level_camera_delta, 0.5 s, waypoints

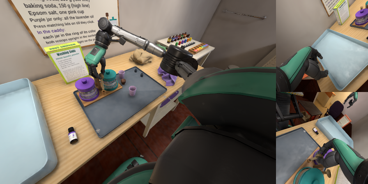R -170 328 402, 0 100 -1, -55 -1 -84, 8, tips 16 34 124, 24 58 126, 7 56 125, -10 43 56, -22 42 51. L -523 195 -77, 2 100 0, 45 -1 -89, 29, tips 15 -17 124, 15 -78 125, 6 -44 74, -10 -40 66, -22 -39 59. Base. Head -42 42. Camera 493, 6 73 68, 100 -9 0

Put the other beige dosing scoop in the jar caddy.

R496511500501500498492t502516494i498491497m500493497r500500500l500500500 L500500500500500500499t500500500i500500500m500500500r500500500l500500500 B500500500
